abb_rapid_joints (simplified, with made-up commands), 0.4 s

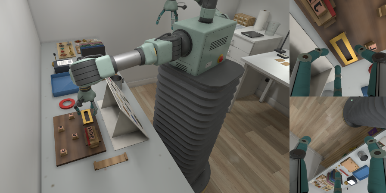R joints 106 43 -76 114 -120 137 115, 409 -193 1214, 0 0 -100, 0 100 0, 142, tips 0 -82 147, 71 41 147, -71 41 147. L joints 83 85 -114 107 -121 72 76, 329 501 873, -1 0 -100, 33 94 -1, 69, tips 0 56 146, 31 -18 146, -31 -18 147. Torso joints 446. Base. Camera -450 821 1591, 57 -55 -61, -67 -74 4
T_ROB_R: MoveAbsJ [106.0,42.5,-75.7,114.1,-120.0,137.1,114.6], v10, fine, tool0;
T_ROB_R: g_MoveTo 142.1;
T_ROB_R: Set_thumb [0.0,-81.8,146.7];
T_ROB_R: Set_index [70.7,40.8,146.7];
T_ROB_R: Set_middle [-70.7,40.8,146.7];
T_ROB_L: MoveAbsJ [83.0,84.7,-114.0,107.4,-120.6,72.0,76.3], v10, fine, tool0;
T_ROB_L: g_MoveTo 69.3;
T_ROB_L: Set_thumb [0.0,56.4,146.4];
T_ROB_L: Set_index [30.8,-17.9,146.4];
T_ROB_L: Set_middle [-31.1,-18.1,146.7];
Set_torso [446.2];
Set_base [0.0,0.0,0.0];

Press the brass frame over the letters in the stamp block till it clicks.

T_ROB_R: MoveAbsJ [105.9,42.5,-75.6,114.2,-120.0,137.0,114.7], v10, fine, tool0;
T_ROB_L: MoveAbsJ [83.7,81.6,-117.1,105.1,-119.5,68.2,78.9], v50, fine, tool0;
T_ROB_L: g_MoveTo 69.2;
T_ROB_L: Set_thumb [0.0,56.8,146.4];
T_ROB_L: Set_index [31.0,-17.9,146.4];
T_ROB_L: Set_middle [-30.9,-18.1,146.7];
Set_base [-0.2,0.0,0.0];
